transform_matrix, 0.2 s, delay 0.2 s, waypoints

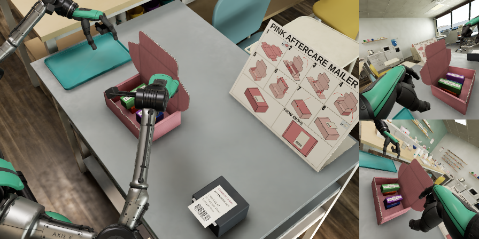R 561 -131 1053, 15 17 -97, 71 67 23, 42, tips 15 9 125, 15 87 126, 6 43 74, -10 40 66, -21 39 59. L 594 244 1002, 7 -56 -82, -82 44 -37, 46, tips 16 -4 126, 15 -86 125, 7 -44 74, -10 -40 67, -21 -39 60. Base. Camera 159 -770 1895, 38 50 -78, 80 -60 0
right matrix: -0.692 0.707 0.146 0.561 0.722 0.670 0.174 -0.131 0.025 0.226 -0.974 1.053; gripper: 0.042; thumb: 0.015 0.009 0.125; index: 0.015 0.087 0.126; middle: 0.006 0.043 0.074; ring: -0.010 0.040 0.066; little: -0.021 0.039 0.059
left matrix: -0.565 -0.822 0.071 0.594 -0.703 0.435 -0.562 0.244 0.432 -0.367 -0.824 1.002; gripper: 0.046; thumb: 0.016 -0.004 0.126; index: 0.015 -0.086 0.125; middle: 0.007 -0.044 0.074; ring: -0.010 -0.040 0.067; little: -0.021 -0.039 0.060
base: 0.000 0.000 0.000

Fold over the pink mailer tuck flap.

right matrix: -0.388 0.918 0.087 0.592 0.922 0.385 0.049 -0.047 0.011 0.100 -0.995 1.112; gripper: 0.020; thumb: 0.015 0.023 0.125; index: 0.015 0.072 0.126
left matrix: -0.076 -0.993 0.093 0.634 -0.632 -0.024 -0.775 0.224 0.772 -0.118 -0.625 1.016; gripper: 0.027; thumb: 0.015 -0.016 0.125; index: 0.015 -0.071 0.125; ring: -0.010 -0.041 0.067; little: -0.021 -0.039 0.061
